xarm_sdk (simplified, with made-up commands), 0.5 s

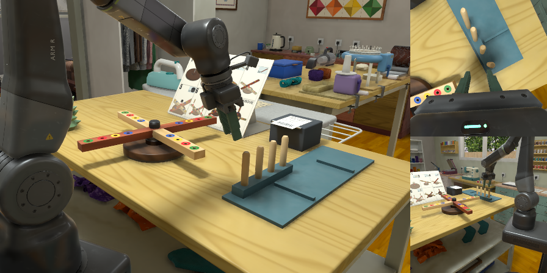R 433 -236 1137, 23 -22 -95, -71 -71 0, 38. Base. Camera -309 -486 1399, 87 37 -33, 40 -92 2
arm.set_servo_cartesian([432.5, -235.5, 1137.0, -179.8, -18.4, -45.0])
arm.set_gripper_position(291)
base.move(0.0, 0.0, 0.0)

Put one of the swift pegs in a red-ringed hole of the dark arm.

arm.set_servo_cartesian([414.0, -275.2, 1122.2, -179.9, -19.9, -42.2])
base.move(-0.2, -0.1, 0.0)
